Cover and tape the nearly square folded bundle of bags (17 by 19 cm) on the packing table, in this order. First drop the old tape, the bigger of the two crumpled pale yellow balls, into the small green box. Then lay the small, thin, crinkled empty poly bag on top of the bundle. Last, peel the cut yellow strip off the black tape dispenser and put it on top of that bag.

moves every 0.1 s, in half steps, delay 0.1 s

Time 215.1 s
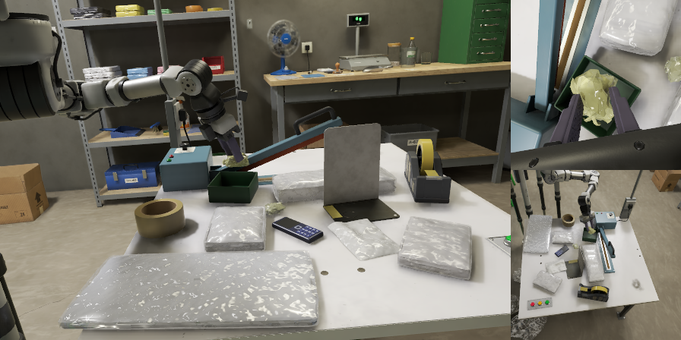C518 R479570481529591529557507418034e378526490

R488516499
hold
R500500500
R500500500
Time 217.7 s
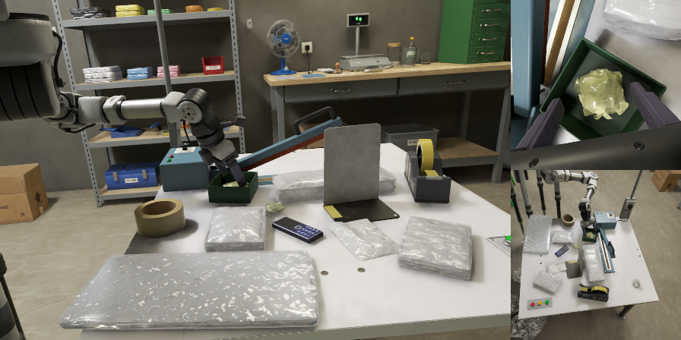C518 R478584483529591529557508418086e374532487

R543444455497506500496
R563468437497508500482
R573486427498508499500
R577494425497508498470e606510508
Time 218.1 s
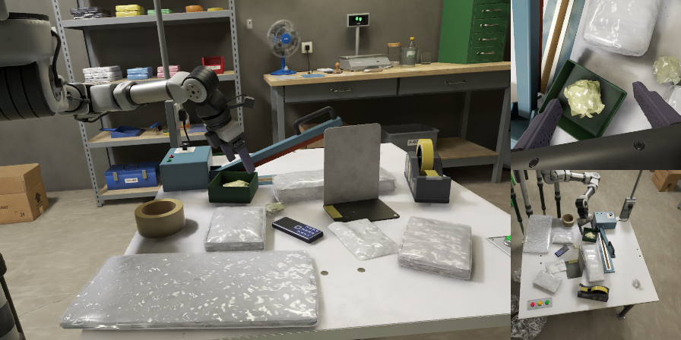C518 R486573473530592527553507416085e386527491

R576500424497508498500
R576504424498508499476
R574504426498508499500
R576504427497508498500
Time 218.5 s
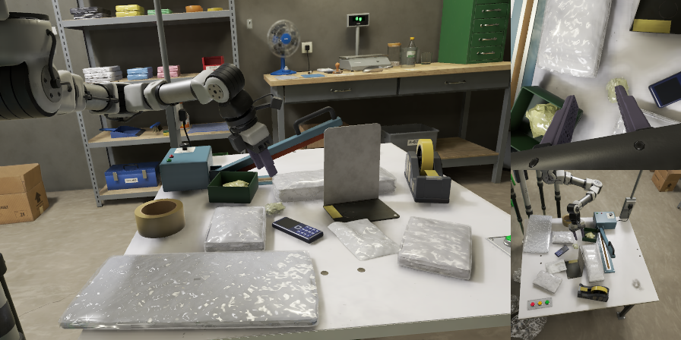C518 R503572457532592523548505413041e409529492

R576506427497508498500
R576508424497508498500
R576508424497506498500
R574510426498508499500
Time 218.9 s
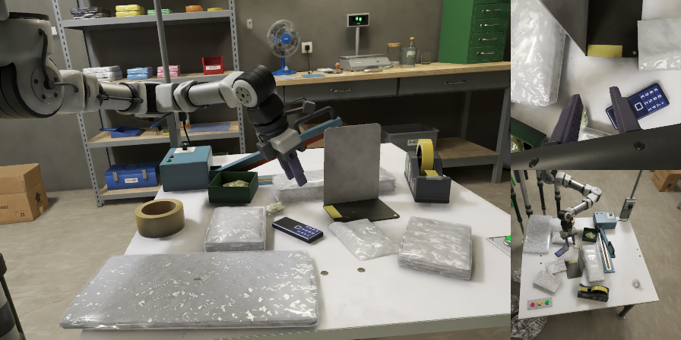C518 R520573441534592520543503410036e431529487

R574514426500508497500
R573516427498508496500
R567522433497508498500
R561526441497508498500
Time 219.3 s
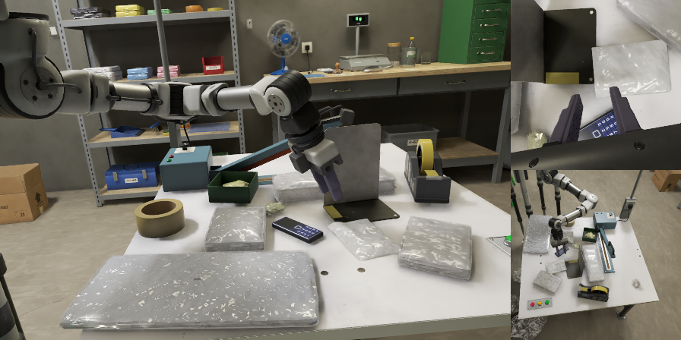C518 R536576425536592517538502408036e450530477

R544528458
R525526476500504497500
R510516490
hold
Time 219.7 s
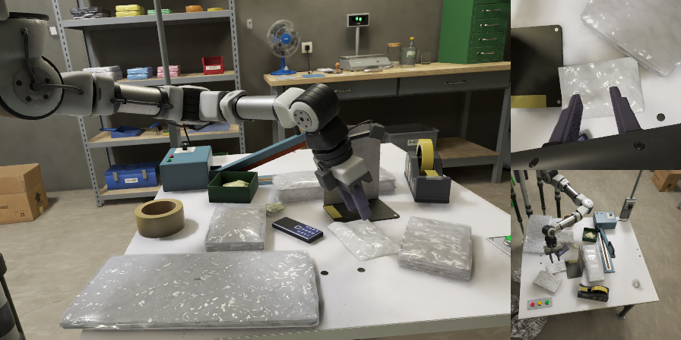C518 R546582415538592514534500406036e459532469

hold
hold
hold
R503512502
R505528504500498500500
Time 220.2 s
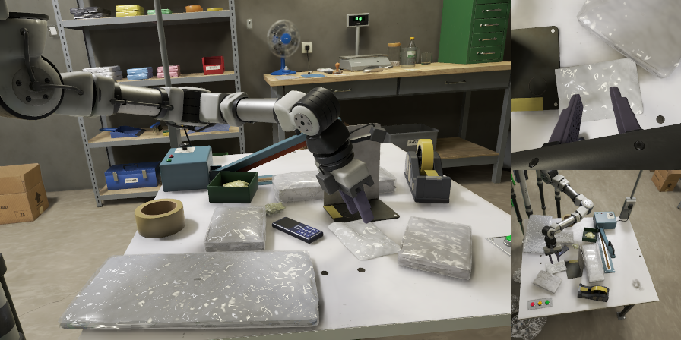C518 R546583415538591514534500406036e459533469

R508544503
R508550503
R506542502
R502530501
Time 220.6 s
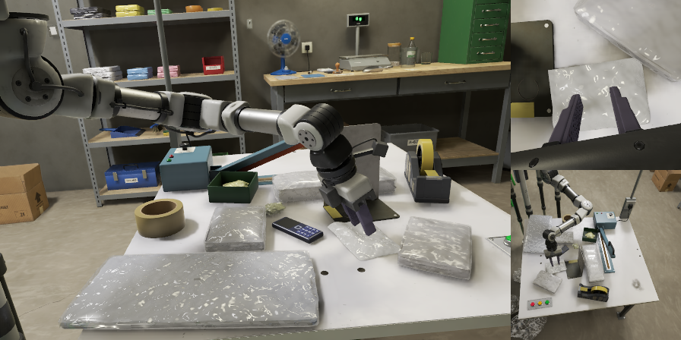C518 R548591416538591514535500406036e459536468

R500514500
hold
hold
R499506502499498502490
R499506502499498502490
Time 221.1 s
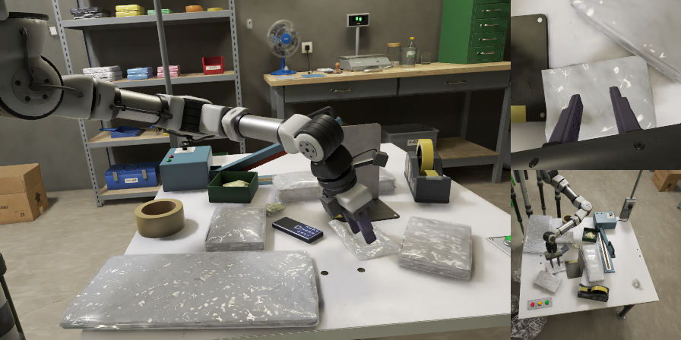C518 R548594416539591514535500406036e459538468

R500506500499500502490
hold
R498506499500500500490
R498506499500500500490
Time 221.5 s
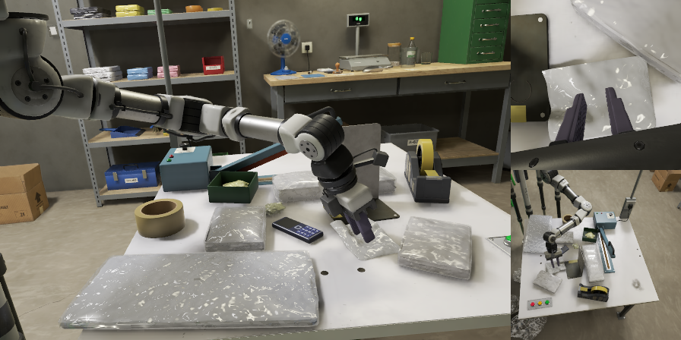C518 R548594416538591514535500406026e459538467

R500506500499500502490
R500506500499500502492
R500506500500500500492
hold
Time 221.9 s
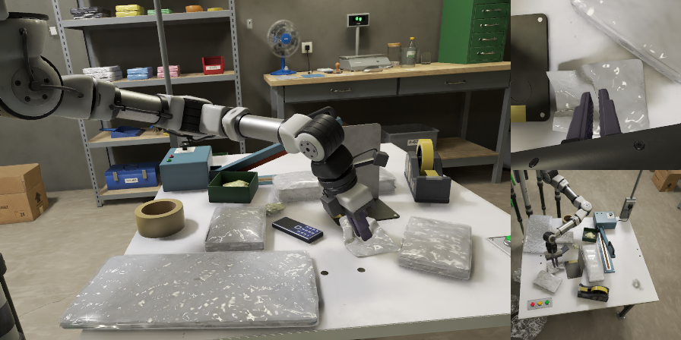C518 R548594416538591514535500406007e459538467

R499506502499500502495
hold
hold
hold
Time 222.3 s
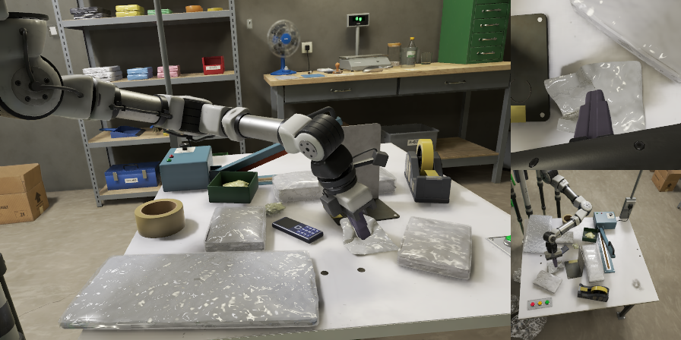C518 R548594416538591514535500406000e459538468

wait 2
R500490500502502501500
R500470500502506501500
R500442500499510502500
R500422500499516502500
R506414495500522503500
